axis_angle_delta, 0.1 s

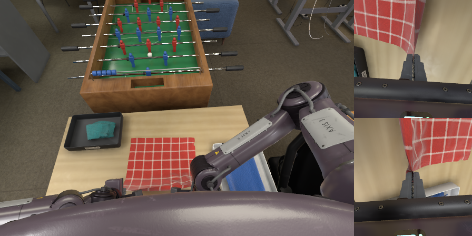R 243 -91 109, 31 0 -95, 95 1 31, 2. L 240 196 110, 30 1 -95, -95 -1 -30, 2. Base. Camera 123 -4 815, 52 -4 -85, -7 -100 0

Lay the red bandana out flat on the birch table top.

right position: -4.1 0.0 -3.8; rotation: 0.04 1.00 0.00 1.5; gripper: 0.0
left position: -4.1 0.0 -3.9; rotation: -0.40 0.92 0.00 1.2; gripper: 0.4
base: 0.0 0.0 0.0
